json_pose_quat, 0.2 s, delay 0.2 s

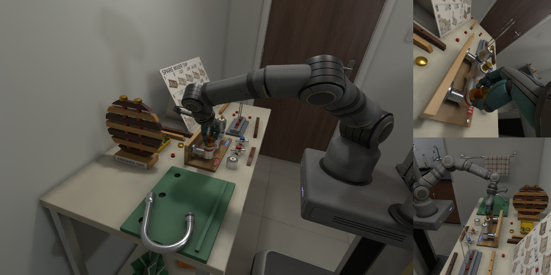R 507 32 94, 1 0 -100, -32 -95 0, 22, tips 9 22 104, 21 56 105, 4 57 105. Base. Camera 303 693 493, 27 -83 -49, -94 -34 6
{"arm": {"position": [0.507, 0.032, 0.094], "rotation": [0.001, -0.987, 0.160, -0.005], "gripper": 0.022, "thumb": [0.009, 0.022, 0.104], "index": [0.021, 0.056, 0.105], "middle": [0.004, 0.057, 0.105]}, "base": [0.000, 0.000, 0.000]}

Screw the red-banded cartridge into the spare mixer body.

{"arm": {"position": [0.505, 0.033, 0.094], "rotation": [0.000, -0.922, 0.386, -0.001], "gripper": 0.006, "thumb": [0.017, 0.048, 0.094], "index": [0.018, 0.042, 0.101], "middle": [0.005, 0.043, 0.099]}}
